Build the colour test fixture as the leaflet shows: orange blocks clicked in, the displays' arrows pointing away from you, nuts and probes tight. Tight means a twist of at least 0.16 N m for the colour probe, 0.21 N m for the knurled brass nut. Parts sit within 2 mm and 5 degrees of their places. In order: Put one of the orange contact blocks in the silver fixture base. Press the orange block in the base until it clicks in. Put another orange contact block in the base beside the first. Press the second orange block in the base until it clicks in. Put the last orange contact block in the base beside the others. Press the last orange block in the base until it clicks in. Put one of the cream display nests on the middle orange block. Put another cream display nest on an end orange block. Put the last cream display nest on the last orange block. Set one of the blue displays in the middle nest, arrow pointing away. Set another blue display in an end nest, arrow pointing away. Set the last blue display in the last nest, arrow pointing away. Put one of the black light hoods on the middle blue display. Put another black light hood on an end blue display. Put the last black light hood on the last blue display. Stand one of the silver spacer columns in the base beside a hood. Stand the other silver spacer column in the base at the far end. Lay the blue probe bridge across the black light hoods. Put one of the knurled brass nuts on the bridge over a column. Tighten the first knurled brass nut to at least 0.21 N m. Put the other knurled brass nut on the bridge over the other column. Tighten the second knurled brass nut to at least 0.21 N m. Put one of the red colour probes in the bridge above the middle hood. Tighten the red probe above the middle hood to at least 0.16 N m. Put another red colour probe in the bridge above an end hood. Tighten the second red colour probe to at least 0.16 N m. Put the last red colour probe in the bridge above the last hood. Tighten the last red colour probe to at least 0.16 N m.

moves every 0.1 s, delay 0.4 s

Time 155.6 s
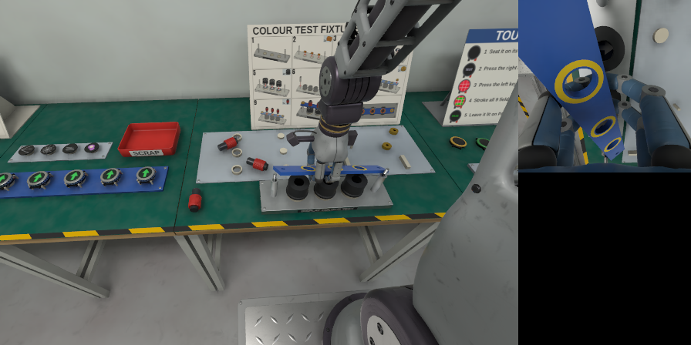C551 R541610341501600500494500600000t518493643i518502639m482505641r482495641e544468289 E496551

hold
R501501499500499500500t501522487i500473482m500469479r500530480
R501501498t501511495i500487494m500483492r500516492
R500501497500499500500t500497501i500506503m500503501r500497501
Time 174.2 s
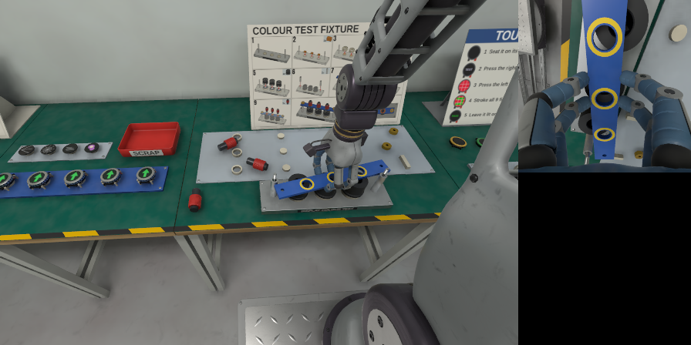C551 R548614342500600500470500595035t518475646i518526646m482525646r482474647e548469293 E496551

R500498500t500515495i500478493m500478493r500522493
R500495500t500519493i500472490m500473490r500527490
R500491500t500520493i500472489m500472489r500528489
R500489500i500472489
R500485500
R500483500
R500483501
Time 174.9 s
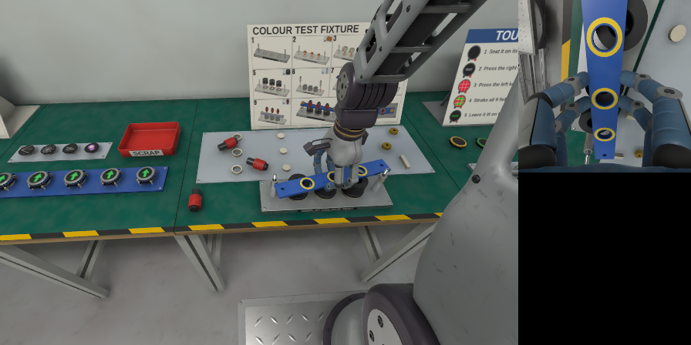C551 R548613341500600500470500595034t518475646i518525646m482525646r482474646e548469292 E496551

R500486500
R500489499
R500493500
hold
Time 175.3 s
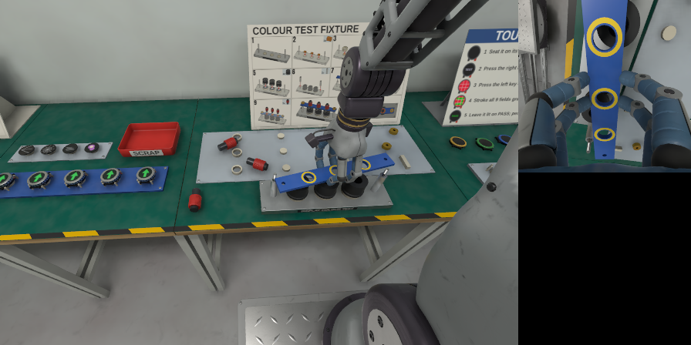C551 R548606342500600500470500595034t518475646i518525646m482525646r482474646e548467286 E496551

hold
hold
R499499500500502500500
R498500500500504500500
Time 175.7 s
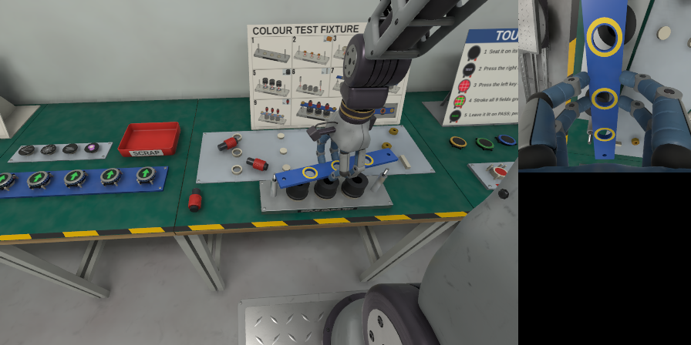C551 R548602341500600500470500595034t518475646i518525646m482525646r482475646e548466282 E496551

R496500500500507500500
R495500500499509500500
R494500499500511499500
R494500499500511499500
R496499500500508500500
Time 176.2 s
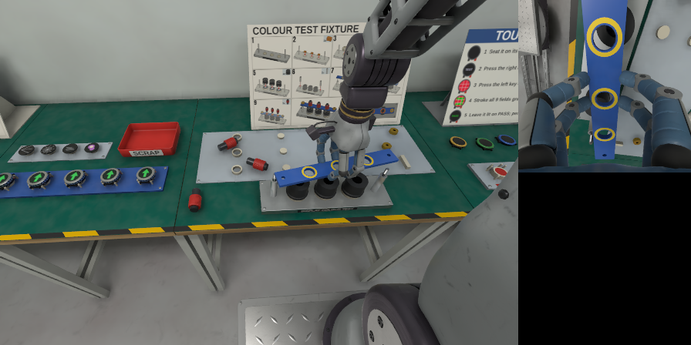C551 R548603342500600500474500597034t518475646i518525646m482525646r482475646e547466282 E496551

R497500500500505500500
hold
hold
hold
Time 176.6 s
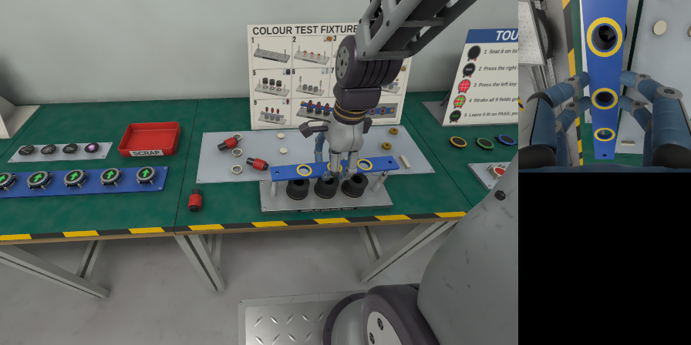C551 R545603341501600499490501599034t518475646i518525646m482525646r482475646e547466282 E496551

hold
R501500501
R501502501
R500503500
R500504500
R500505500
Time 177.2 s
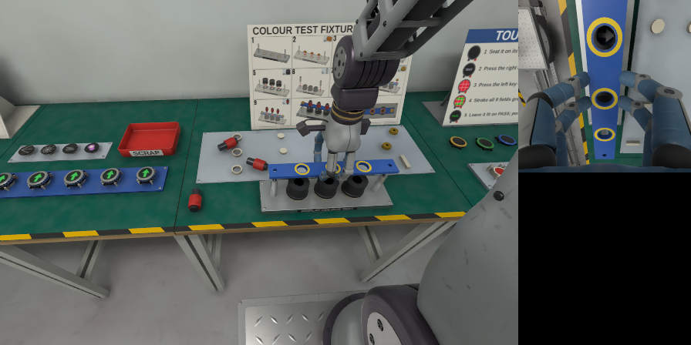C551 R545603341501600499493501600034t518475646i518525646m482525646r482475646e546466282 E496551

R500505500
R500505500
R500505500
R500505500
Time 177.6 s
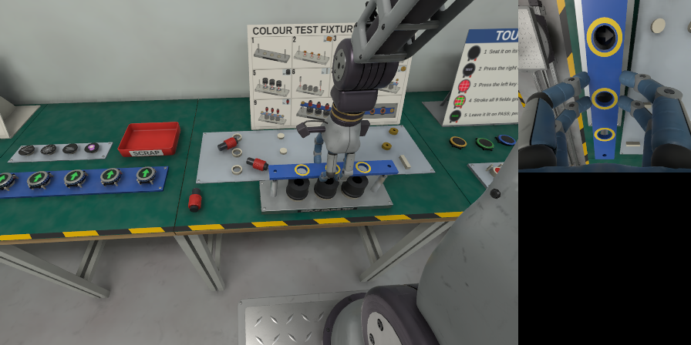C551 R545604342501600499493501600034t518475646i518525646m482525646r482475646e546466284 E496551

R500505500
R500504500
R500504500
R500504500
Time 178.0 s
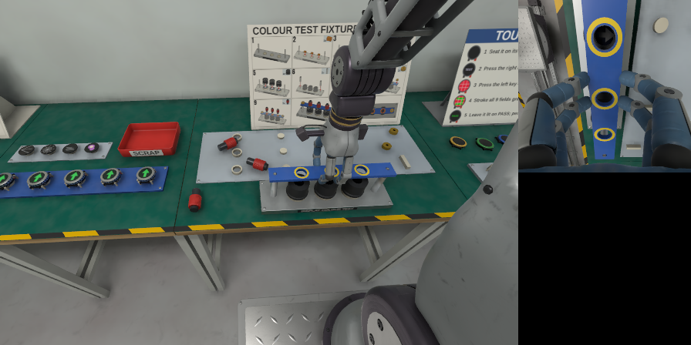C551 R545607341501600499493501600034t518475646i518525646m482524646r482474646e546467286 E496551

R500499500
hold
hold
hold
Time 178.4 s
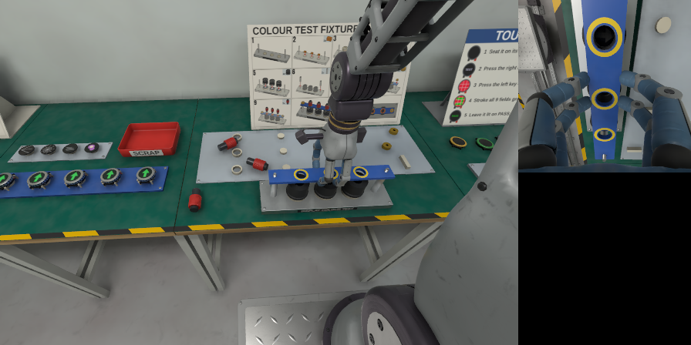C551 R545609342501600499493501600034t518475646i518525646m482524646r482474646e546468288 E496551

hold
hold
R500500499
hold
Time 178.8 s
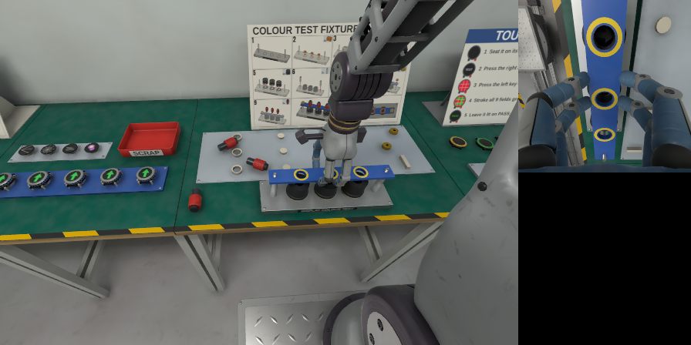C551 R545609341501600499493501600034t518475646i518525646m482524646r482475646e546468288 E496551

hold
R499500500
hold
R500501500
R501501500
R500502500
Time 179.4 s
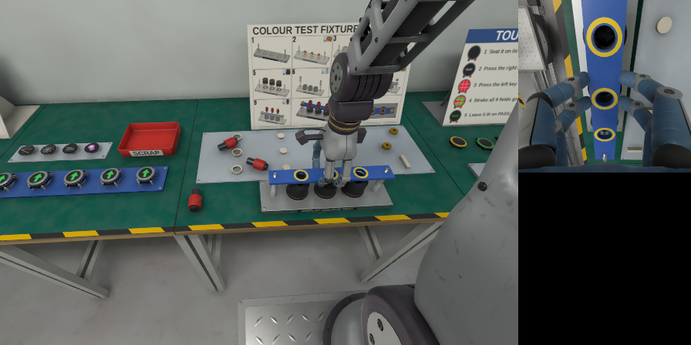C551 R545609341501600499493501600034t518475646i518525646m482524646r482475646e546468288 E496551

R500503500
R500503500
R500502500
hold
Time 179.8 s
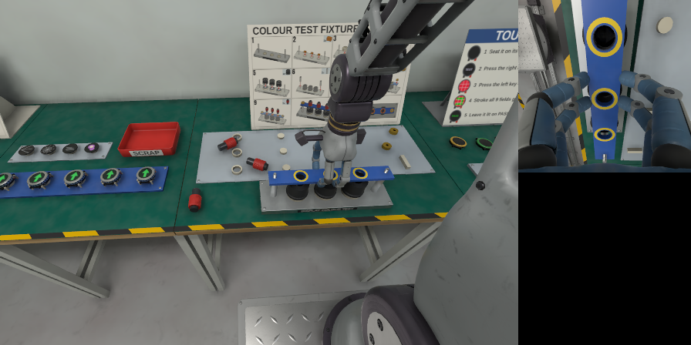C551 R545610341501600499492501600034t518475646i518525646m482524646r482475646e546468289 E496551

R500500500
hold
R500501500t500516495i500479493m500479493r500522493
Rt500505498i500492498m500493498r500508498
Rt500499500i500500501m500500501r500499500
Ri500501500m500501500
Rt500499500
Ri500500499m500500499r500499500
Rt500497500i500502500m500502500r500498500
Rt500494500i500506500m500506500r500495500
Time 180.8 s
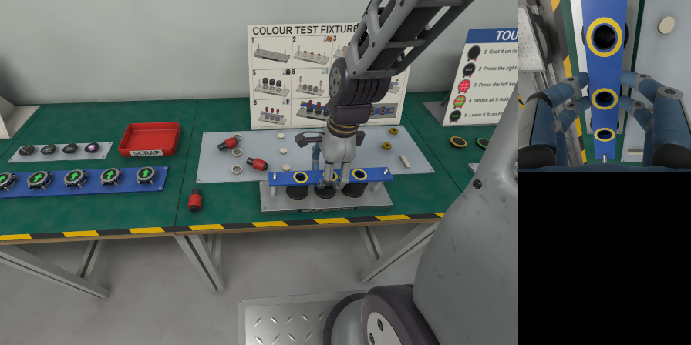C551 R545611341501600499493501600037t518474646i518527647m482526646r482473646e546468290 E496551

Rr500495500
Rt500497500i500503500r500497500
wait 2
R500495500
R501489500
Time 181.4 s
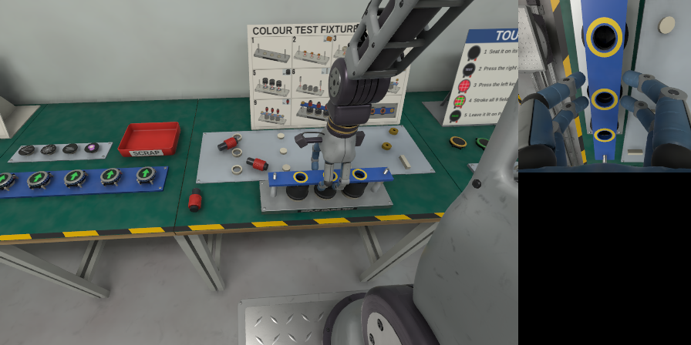C551 R545611341501600499493501600048t518468646i518532646m482531646r482469647e546468290 E496551

R508484500
R516483500
R527487501
R535493501
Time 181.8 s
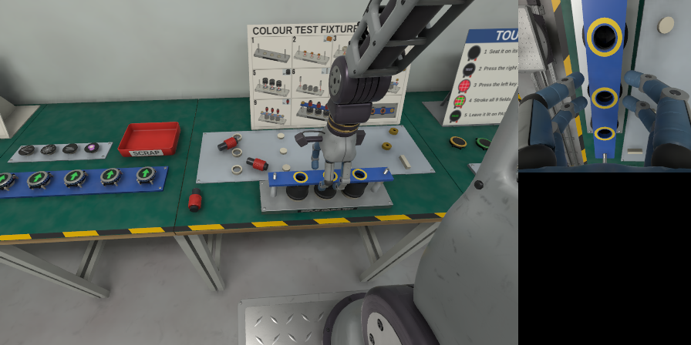C551 R545610341501600499492501600049t518467646i518532646m482532646r482468647e546468289 E496551

R537496501
R533496501
R525497501
R516499500
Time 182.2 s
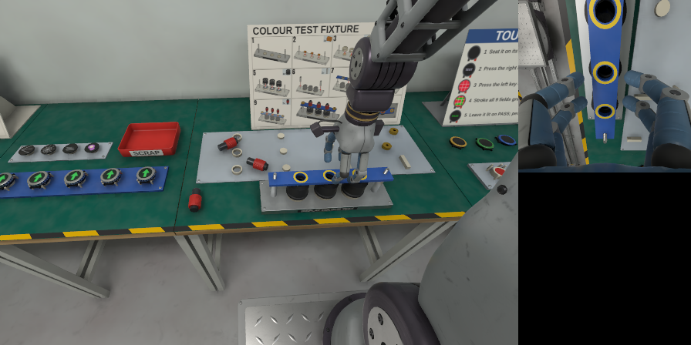C551 R554603341501600500492500600049t518467646i518532646m482532646r482468647e549466283 E496551

R507500500
hold
hold
R504500500
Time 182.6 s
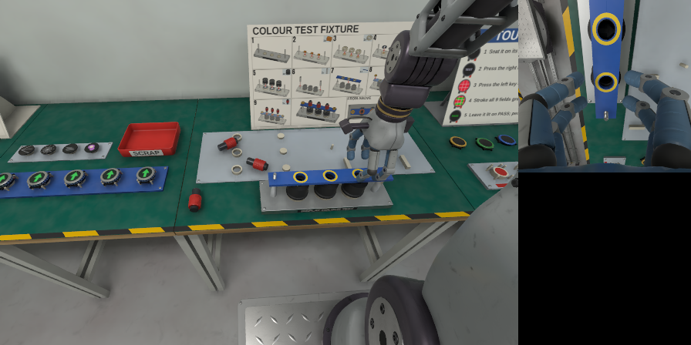C551 R567602341501600500492501600049t518467646i518532646m482532646r482468647e554466283 E496551

R511500500
R520500501
R528499502
R532499502
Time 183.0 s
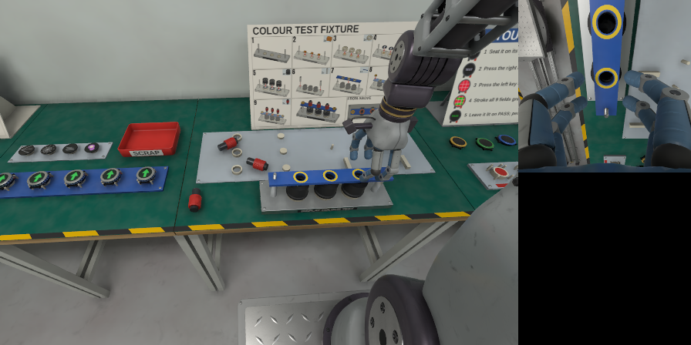C551 R568602341501600499492501600049t518467646i518532646m482532646r482468647e554466283 E496551

R530500502
R523500502
R514500501
R506500500
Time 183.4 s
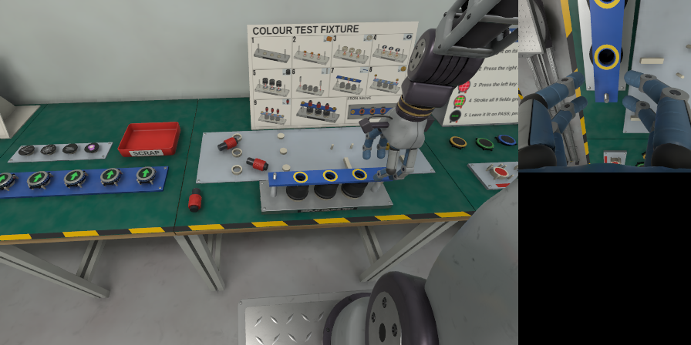C551 R577602342501600499492501600049t518467646i518532646m482532646r482468647e557467284 E496551

R502500500
hold
hold
R501495503500498500500t500501500i500499500m500499500r500502500
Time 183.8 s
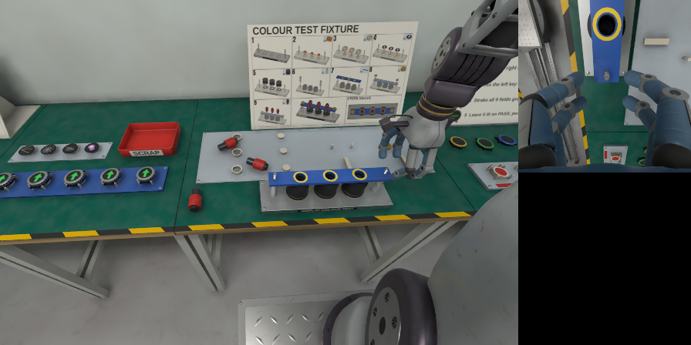C551 R586602342501600499493501600049t518467646i518532646m482532646r482468647e561467285 E496551

R503489507500495500500t500505500i500496500m500496500r500505500
R506488515500488500500
R510490524500480500500t500505500i500496500m500496500r500505500
R515495534499473500500t500504500i500496500m500496500r500504500
R519498541500467500500t500502500
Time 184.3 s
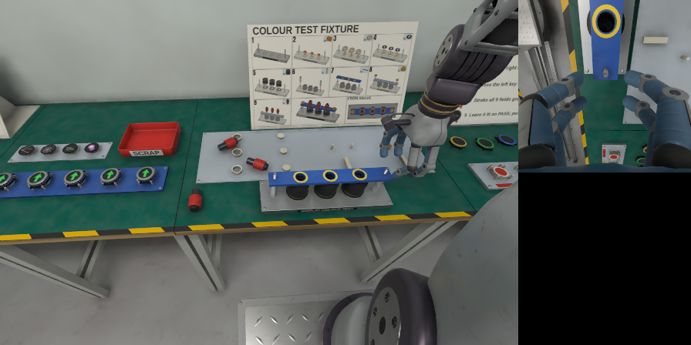C551 R586600343501600500490501600048t518468646i518532646m482532646r482468647e561467285 E496551

R521500547500462500500t500508498i500488497m500488497r500512497
R522500550500460500500t500501500i500498500m500499500r500501500
R522504550500460500500t500505499i500494499m500494499r500507499
R521509547501462500500t500497501i500504502m500504502r500495501
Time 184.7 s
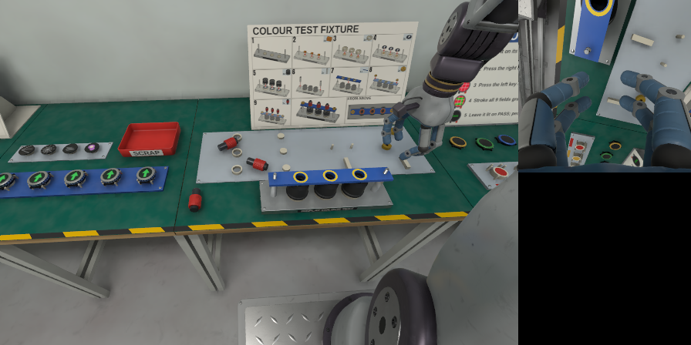C551 R593597357501600499452501588036t518474646i518527646m482527646r482474646e565471293 E496551

R517524540501468500500r500496501
R514538532500474500500
R511542525500479500500
R508538518501485500500
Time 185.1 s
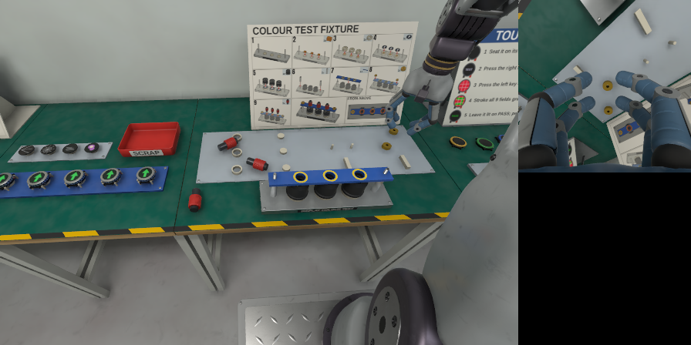C551 R602598376500600499414501552027t518478646i518521645m482522645r482480646e570478305 E496551

R505528512501491500500
R503517507500494500500
R502507503
hold
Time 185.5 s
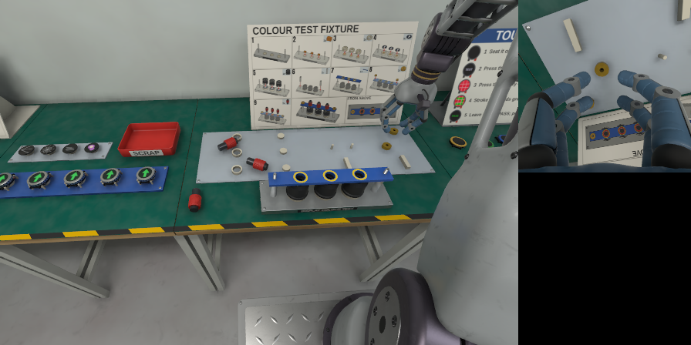C551 R608613389500600499401500517033t518476646i518524647m482525647r482475647e576491320 E496551

hold
hold
R500506499
R500512499
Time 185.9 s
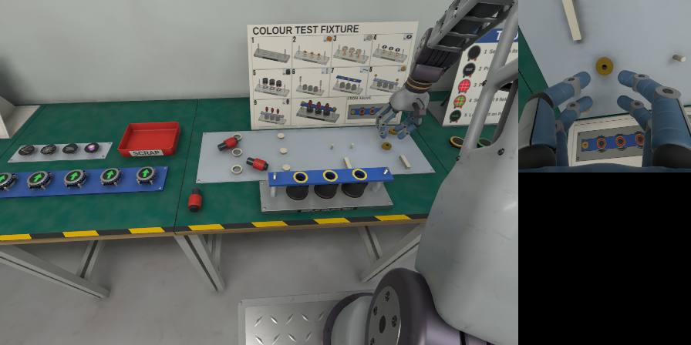C551 R609620392500600499400500509033t518476646i518524647m482525647r482475647e579497326 E496551

R500518499
R500519499501500500500
R499517499
R500511500
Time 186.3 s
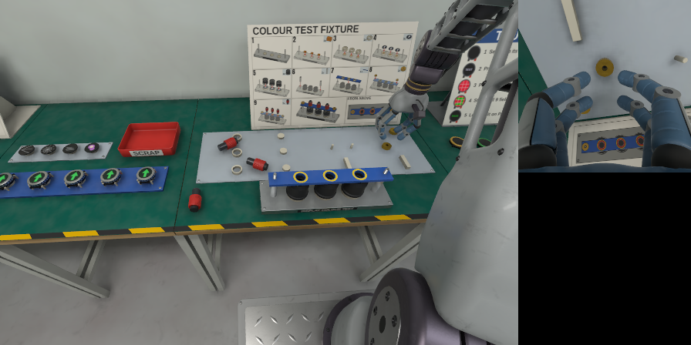C551 R609622392500600499400500509033t518476646i518524647m482525647r482475647e579497326 E496551

R500506500
hold
hold
hold
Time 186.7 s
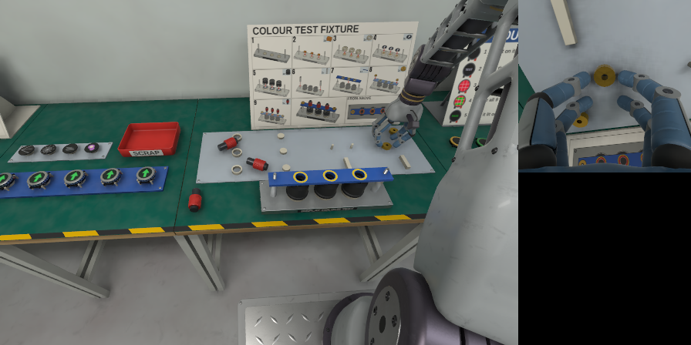C551 R609629391500600500400500509033t518476646i518524647m482525647r482475647e580500328 E496551

Rt500503500i500496500m500496500r500504500
Rt500505500i500495500m500495500r500505500
Ri500494500m500495500r500505500
Rt500505500i500495500m500495500r500505500
Rt500502500i500496499m500497499r500503499
Rt500505498i500491496m500493497r500507497
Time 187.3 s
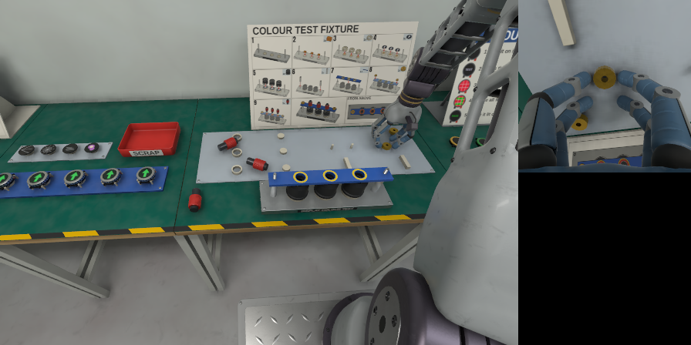C551 R609630391500600500400500509030t518477646i518523647m482523647r482477647e581501329 E496551

Rt500508497i500486495m500489496r500511496
Ri500487495m500490496
Rt500510497i500486496m500492498r500508498
hold
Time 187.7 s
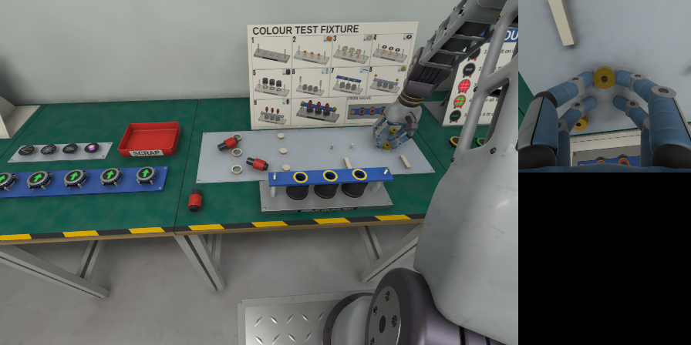C551 R609630391500600500400500509025t518480647i518520647m482518646r482482646e580501329 E496551

R500496500
R500489500
R496483495500496500500
R489478486500490500500
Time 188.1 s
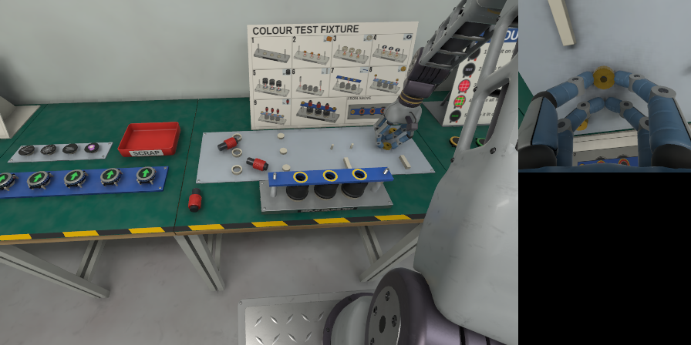C551 R609630391500600500400500509023t518480646i518519646m482507642r482492643e580501329 E496551

R480476474500483500500t500509497i500488496m500501500r500500499
R473475464500476500500r500499500
R469476459499471500500t500508497
R467476457499470500500t500509497i500487496m500499500r500501500
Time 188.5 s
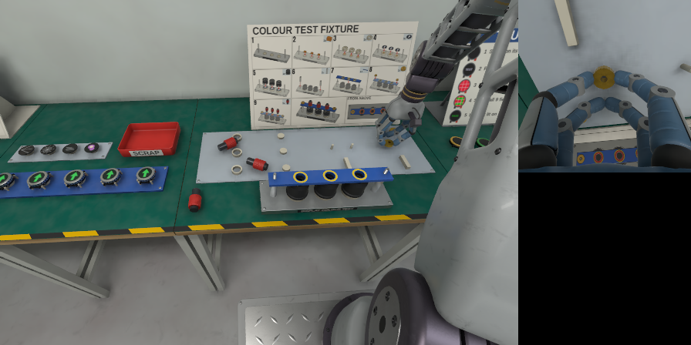C551 R607625390500600500400500505023t518481647i518519647m482507643r482493643e579499327 E496551

R467476456499470500500t500510496i500486495m500498499
R467476456499469500500
R468478458499471500500
R471479462500474500500
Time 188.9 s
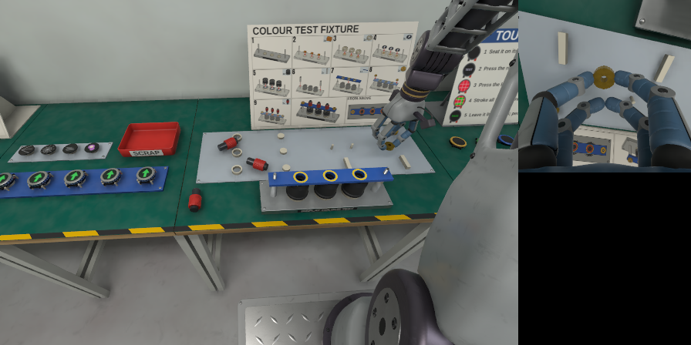C551 R593613372500600500407500463023t518480647i518519647m482508643r482492643e569481310 E496551

R477483470499479501500
R485489480499486501500
R492494490499492500500
R497497496
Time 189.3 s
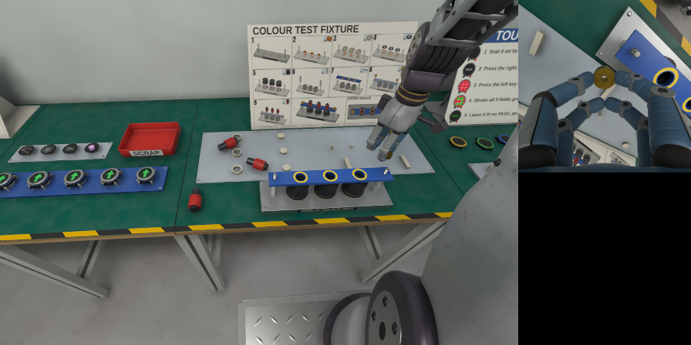C551 R581604356501600500428501430022t518481646i518519647m482507642r482493643e562472297 E496551

hold
hold
hold
R505502497
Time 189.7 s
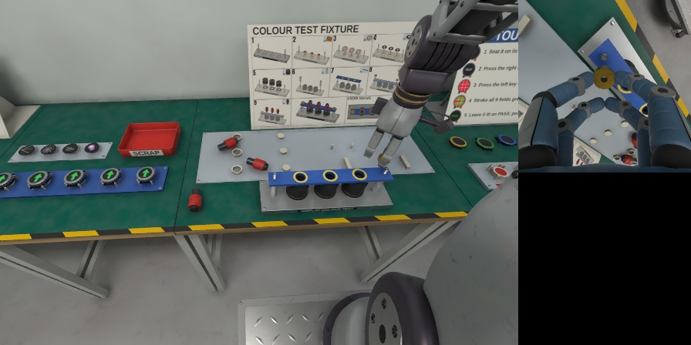C551 R575599348501600500443500418022t518481646i518519647m482507642r482493643e557467286 E496551

R510504493
R510506493
R507508496
R504509498
R501509499
